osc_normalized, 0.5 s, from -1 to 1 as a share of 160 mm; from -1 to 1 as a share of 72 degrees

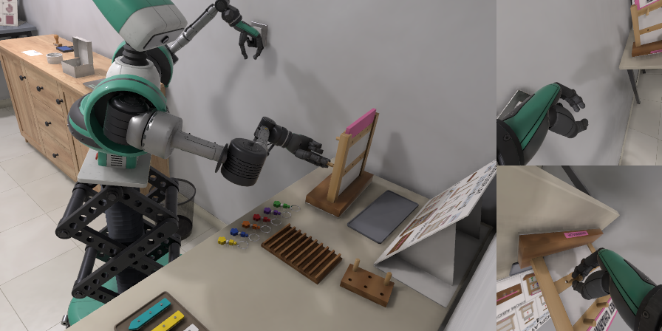R 626 -76 130, 69 -72 -3, 58 58 -58, 2, tips 15 38 124, 23 54 125, 5 56 125, -10 43 56, -22 42 51. L 445 424 331, 6 -2 -100, -100 5 -6, 21, tips 15 -29 124, 24 -65 125, 7 -65 125, -10 -40 66, -22 -39 59. Base. Camera 192 -1067 738, 16 84 -52, 99 -14 6

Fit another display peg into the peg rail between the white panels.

[0.046, -0.031, -0.010, -0.007, -0.003, 0.000, 1.00, 0.000, 0.000, 0.000, 0.000, 0.000, 0.000, 0.000, 0.000, 0.000, 0.000, 0.000, 0.000, 0.000, 0.000, 0.000, 0.000, 0.000, 0.000, 0.000, 0.000, 0.000, 0.57, 0.000, 0.000, 0.000, 0.000, 0.000, 0.000, 0.000, 0.000, 0.000, 0.000, 0.000, 0.000, 0.000, 0.000, 0.000, 0.000, 0.000, 0.000]
